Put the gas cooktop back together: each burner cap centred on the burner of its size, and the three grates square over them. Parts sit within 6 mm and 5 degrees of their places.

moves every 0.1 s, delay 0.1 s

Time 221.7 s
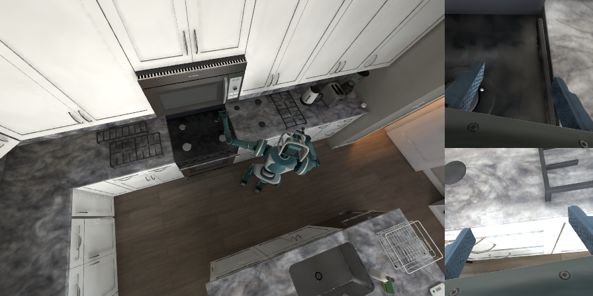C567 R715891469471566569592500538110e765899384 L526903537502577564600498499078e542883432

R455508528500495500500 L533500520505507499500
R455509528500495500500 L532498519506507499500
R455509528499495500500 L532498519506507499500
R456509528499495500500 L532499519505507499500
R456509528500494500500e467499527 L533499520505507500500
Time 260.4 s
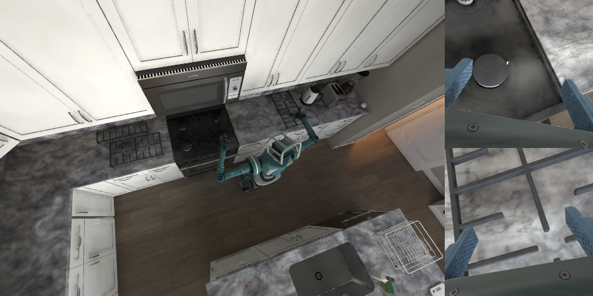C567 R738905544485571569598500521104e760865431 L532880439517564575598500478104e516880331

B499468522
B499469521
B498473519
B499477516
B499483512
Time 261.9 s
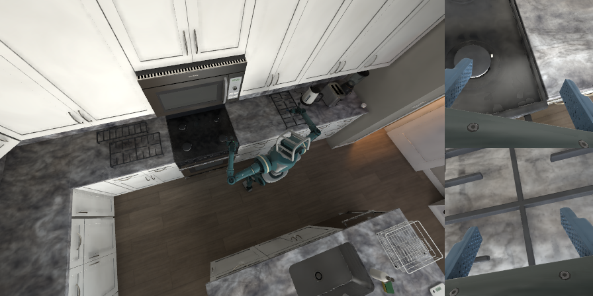C567 R740909562479571567596500529089e772868452 L545880435509564576599500487104e541880326

R500529511500501500460
R500525508501501500460
R499516509501500500468
R497508511
R496503512
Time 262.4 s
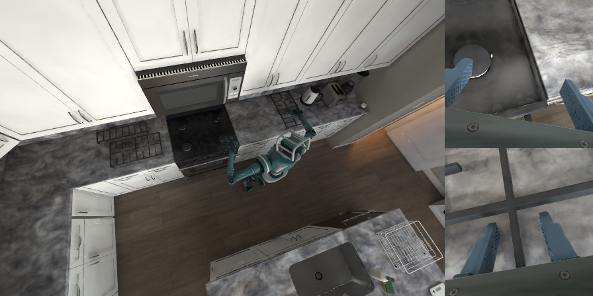C567 R739922568479571568596501529044e765878456 L545880435509564576599500487104e541880326

R497501510
R499500506
hold
R499498503
hold
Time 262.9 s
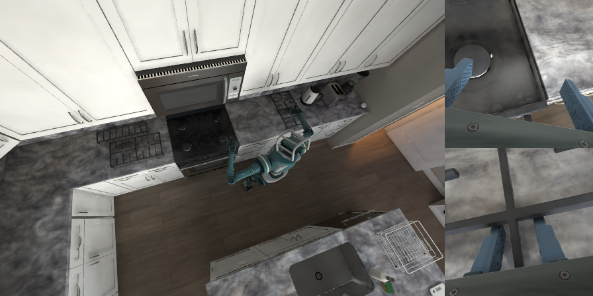C567 R739923571480571567596500529034e761881459 L545880435509564576599500487104e541880326

R499497503501500500466
hold
hold
hold
hold
hold
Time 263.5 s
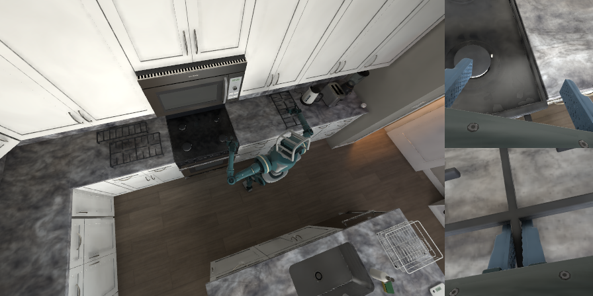C567 R738924571480572567596500529009e760881460 L545880434509564576599500488104e541880326

R501495502
R501490502
R501483502
R501471502
R501458502
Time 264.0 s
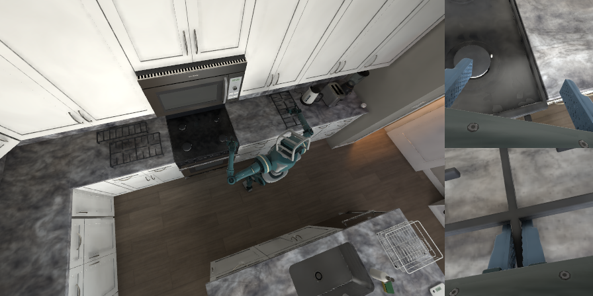C567 R738924571480572567596500529009e761880459 L545880435509564576599500487104e541880326

R501445502
R503434498
R511441490
R521456481
R528476475
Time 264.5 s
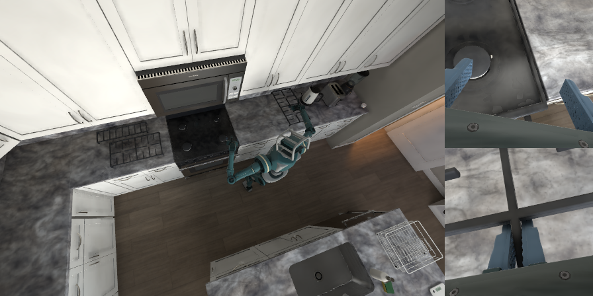C567 R740906569480573565596501529009e764873459 L545880435509564576599500487104e541880326

R530483473
R525484476502501499500
R520481480502501499500
R514481485
R512481490
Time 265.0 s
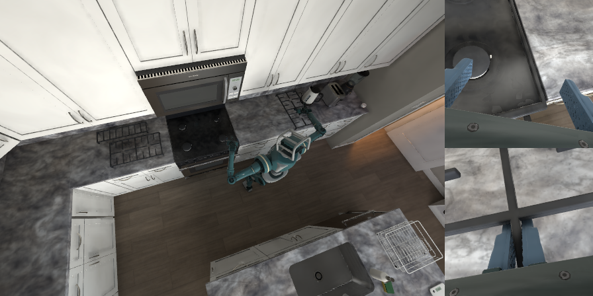C567 R754904557478572565595502531009e777852447 L545880435509564576599500487104e541880326

R508481496
R504481500
R499482501
hold
hold
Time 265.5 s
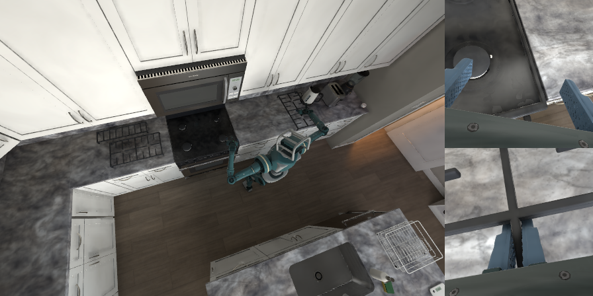C567 R758904554480574564596501530009e777845446 L545880435509564576599500487104e541880326

B500501500
B500502500
B501504500
B501505500
B501507500
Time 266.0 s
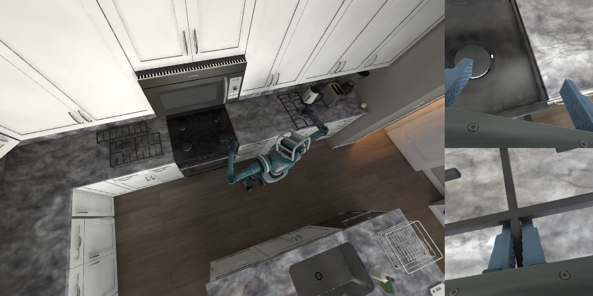C567 R757904554480573565596501530009e776845446 L544880435509564576599501487104e540880326

R498482501 B501508500
B502509500
B502511500
R497482501 B502513499
R497482500506500501500 B502514499
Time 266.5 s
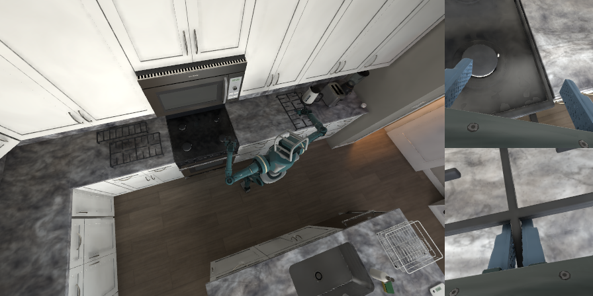C567 R753904553479573565595501530009e771845444 L540880434509564576599501487104e536880324

R498481501 B503515500
B503516500
B503517500
B504519500
B504520500
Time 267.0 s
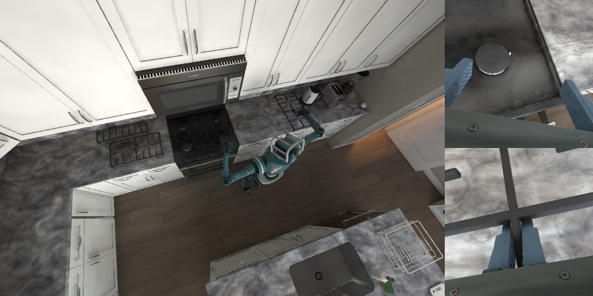C567 R745904550479573565596501530009e763845441 L531880431509564576599500487104e527880322

R497482501506500501500 B504522500
B504523499
B504524499
B504525500
B505526500
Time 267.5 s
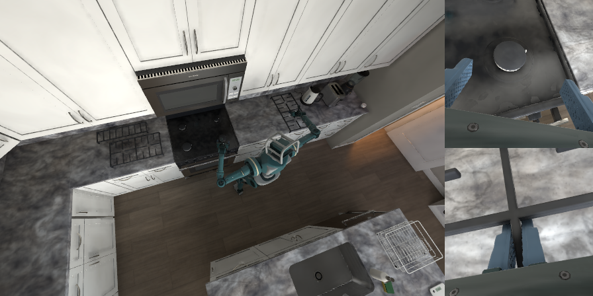C567 R733904546479572566595501530009e752844437 L520880428510564576599500487104e515880319

B505528500
B505529499
B505530499
R498482500505501500500 B505530500
R497482501 B506532500
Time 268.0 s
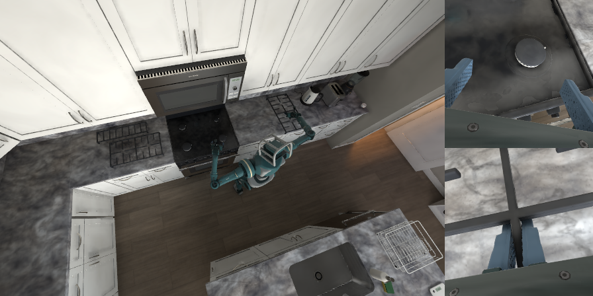C567 R718904542479572566596501529009e737844432 L505880423510564576599500487104e500880314

B506533500
B506533499
B506534499
B506535499
B506536500
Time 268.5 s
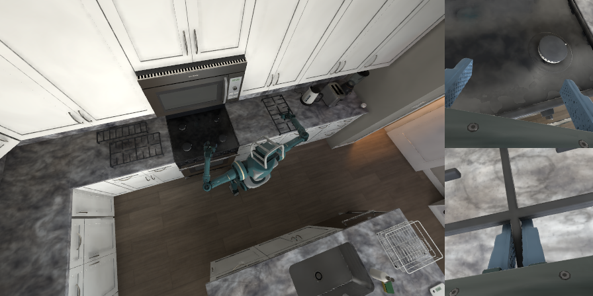C567 R701904536480572566596500529009e719844427 L487880418510564576599501487104e483880309

B507536500
B507537500
B507538499
B506538499
B506538499
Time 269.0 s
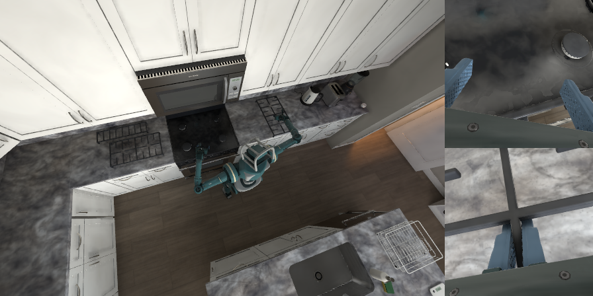C567 R681904530480572567596501529009e699844421 L468880413510564576599501487104e463880303

B507539500
B508540500
B507540500
B507540499
B507540499
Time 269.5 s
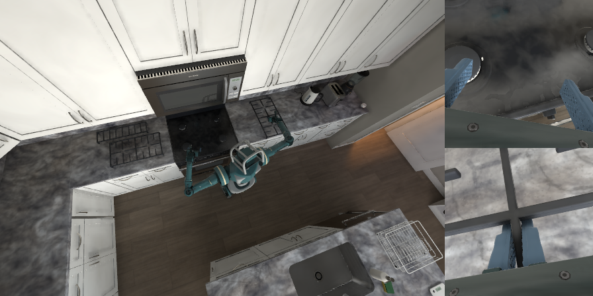C567 R660904524480572567596500528009e679844414 L446880407510564576599500487104e442880297

B507540499
B507540500
B507541500
B507541499
B508541499
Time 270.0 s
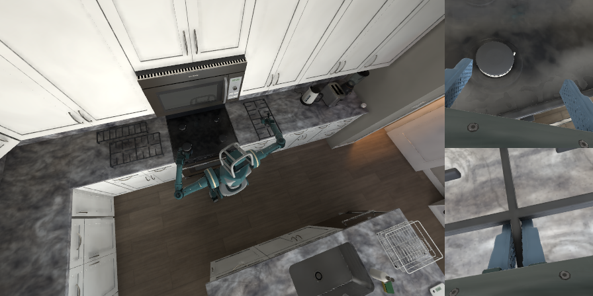C567 R639904517480572567596500528009e657844408 L425880400510564576599500486104e420880291

B508541499
B507540500
B507540500
B507540499
B507540499
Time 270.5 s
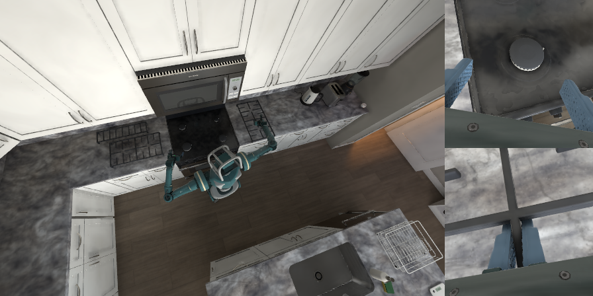C567 R618904510480572566596501528009e635844401 L403880394510564576599500486104e398880285

B507540499
B507539500
B507538500
B507538499
B506537499
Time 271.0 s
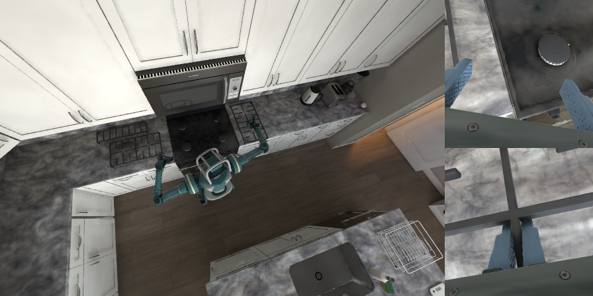C567 R597904504480572566596501528009e614844394 L382880388511564576599500486104e377880279

B506537500
B506536500
B507535499
B506534499
B506534500
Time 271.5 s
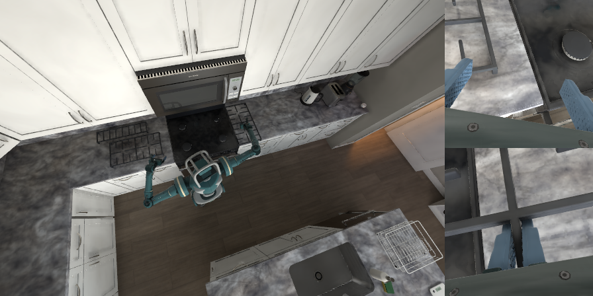C567 R578904498480572566596500528009e595844388 L363880383511564576599500486104e357880273

B506533500
B506533499
B505531499
B505530500
B505529500
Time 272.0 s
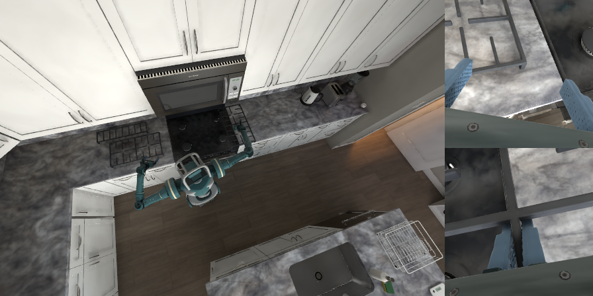C567 R560904492480572566596501528009e577844383 L345880378511564576599500485104e339880268

B505528500
B505527499
B505526499
B505525500
R498482501 B504524500
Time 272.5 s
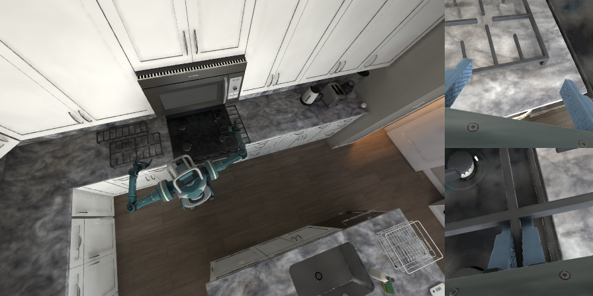C567 R546904488480572566596501528009e562844379 L330880374511564576599500485104e324880264

B504523500
B504521500
B503520500
B503518499
B503517499
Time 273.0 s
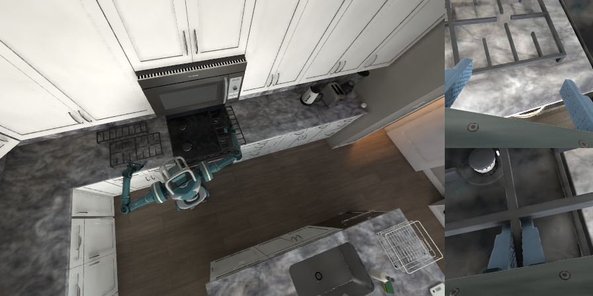C567 R534904485480572566596501528009e550844375 L318880370511564576599500485104e312880261

B503516500
B503515500
B502513500
B502511500
B502510500
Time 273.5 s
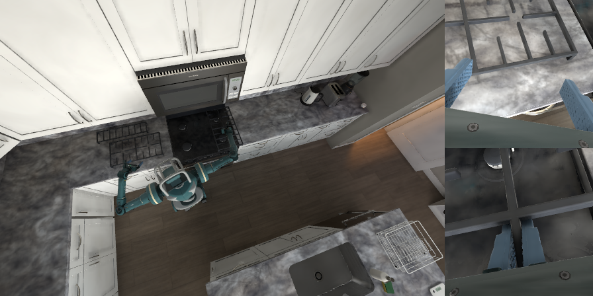C567 R525904482481572567596500527009e541844372 L309880368511564576599500485104e302880258

B502509500
B501507500
B501506500
B501504500
B500503500
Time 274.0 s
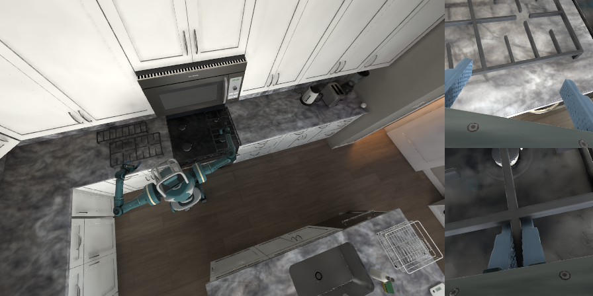C567 R521904481481572567596500527009e537844371 L305880367511564576599500485104e299880258

hold
hold
hold
hold
hold
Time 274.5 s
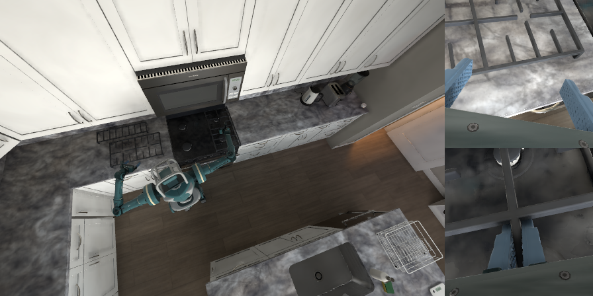C567 R521904481481572567596500527009e537844371 L305880367511564576599500485104e298880257

hold
R499490496503500500500
R496495499
R493498506
R490498516506499501500
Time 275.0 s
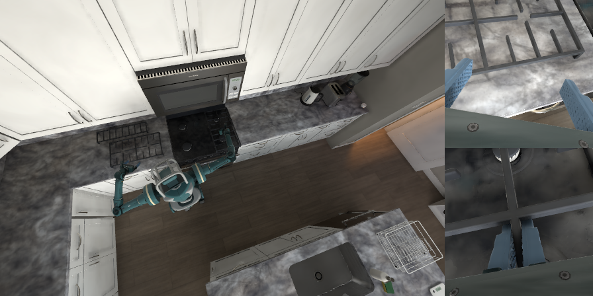C567 R520907480481573566596500527009e537845371 L305880366511564576599500485104e298880257

R486502521509499502500
R483503522509499502500
R485501520
R487495516508499502500
R491491511
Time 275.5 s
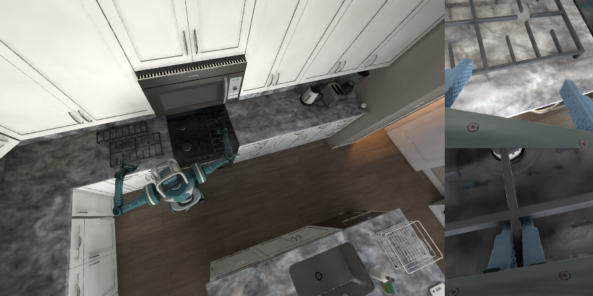C567 R516918488482573566596500527009e532868377 L305880367511564576599500485104e298880257

R495486506
hold
hold
hold
R498487500506498501500
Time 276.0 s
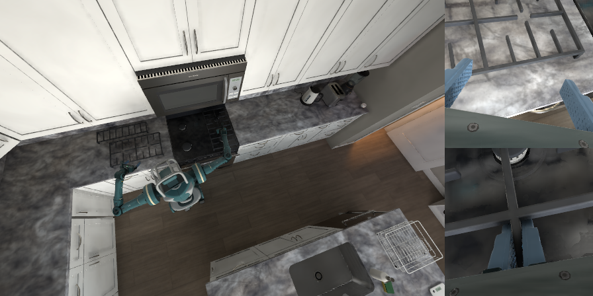C567 R514921491481571568596500527009e530872379 L305880367511564576599500485104e298880257

R499492500
R502493500505501501500
R506490500
R507486500
R506485499
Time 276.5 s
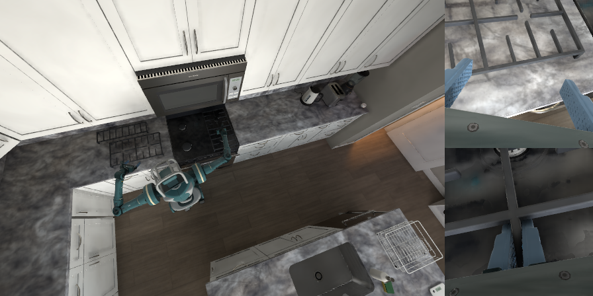C567 R514924491479571567596501529009e529874379 L305880367511564576599500485104e298880257

R505488499505501499500
R503492498
R503495497
R503498496
R503498496503501499500
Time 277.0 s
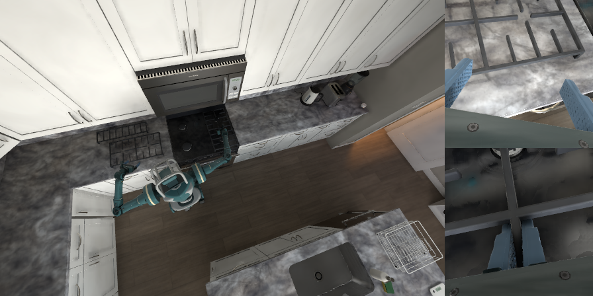C567 R515924491479570568596501529009e530874378 L305880366511564576599500485104e298880257

hold
hold
R502494496
R502489496504501499500
R501484496
R500479496505501499500
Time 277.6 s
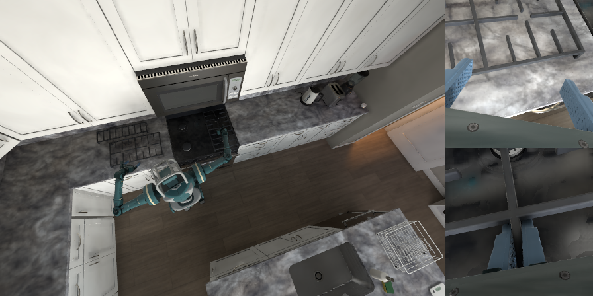C567 R515924490478570568596501530009e530873378 L305880367511564576599500485104e298880257

R500474498505501499500
R501471500505502499500
R498473503
R493477505
R492480504
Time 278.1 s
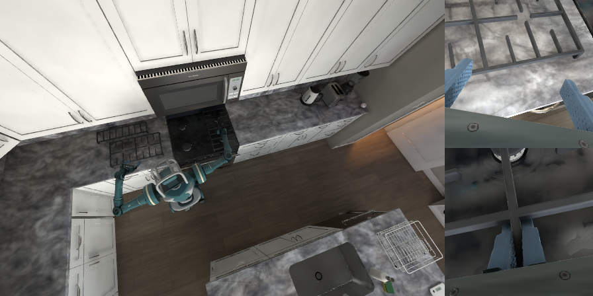C567 R514920490482571569596498527009e531871377 L305880367511564576599501485104e298880257

hold
hold
R504482501
R501483501505502501500
R498487501506500502500
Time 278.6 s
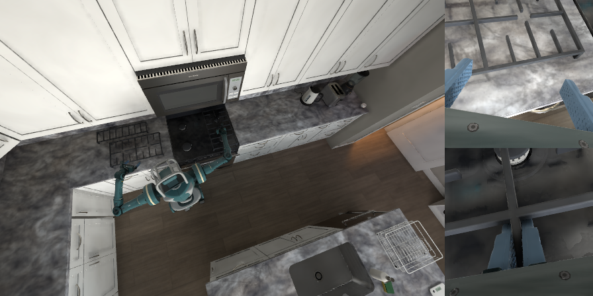C567 R513920491482570569596499527009e530872378 L305880367511564576599500485104e298880257

R499492501505501502500
R504494501
R507491501504504500500
R505485500
R505485499
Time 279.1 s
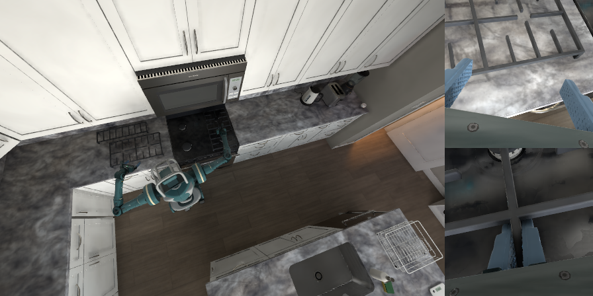C567 R514924491483570569597499525009e530874379 L305880367511564576599500485104e298880257

R506486499
R506488499506500502500
R503490499505499502500
R501493498505498502500
R501496497
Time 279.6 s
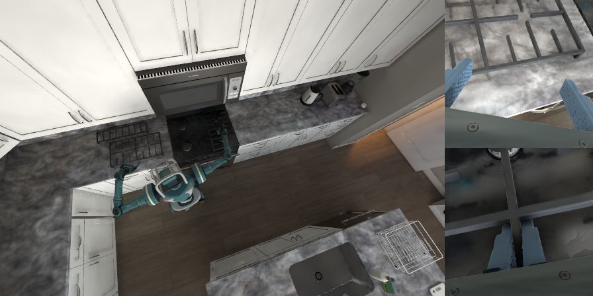C567 R516924491482570569596499526009e530873378 L304880366511564576599500485104e298880257

R501499496
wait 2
R501494496
R500490496
R500484496
R499479496
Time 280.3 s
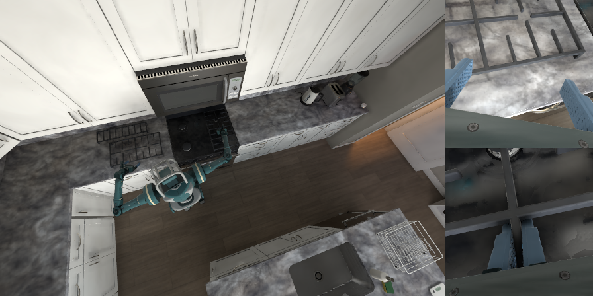C567 R516924491482570569596499526009e530873378 L305880367511564576599500485104e298880257

R498474496
R496471497
R493473499
R491478502502498501500
hold
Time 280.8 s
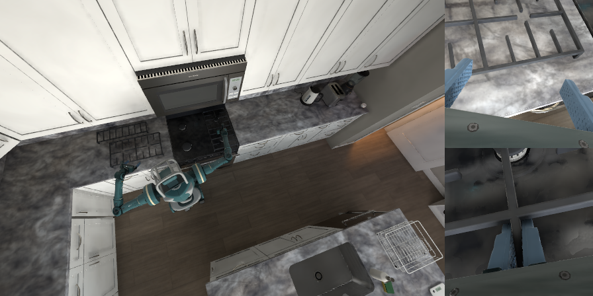C567 R514921489479571568596501529009e531871377 L305880366511564576599500485104e298880257

R498481504507501501500
hold
hold
R499488501
R498493503506500501500
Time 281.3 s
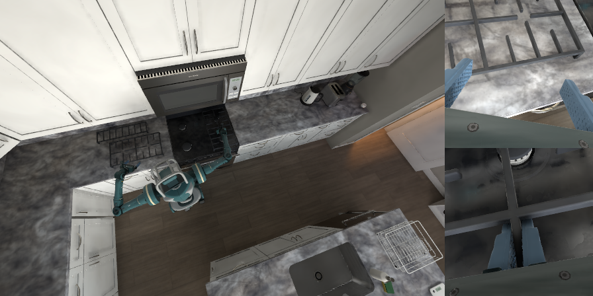C567 R513920491479570568596500529009e530872378 L305880367511564576599500485104e298880257

R500494502506502500500
R504490501
R506485499504501501500
R505483498
R507483499
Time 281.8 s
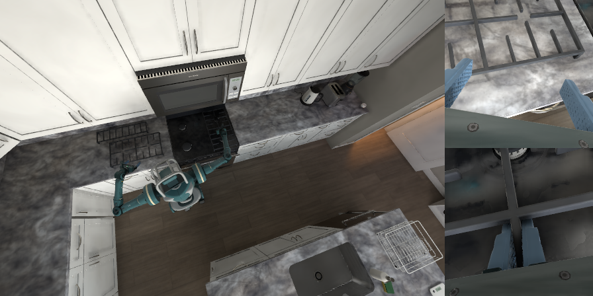C567 R513924491478569569596501529009e529874379 L305880367511564576599500485104e298880257

R510485499504503498500
R505487498503501499500
R501490497
R500492496
R501493495
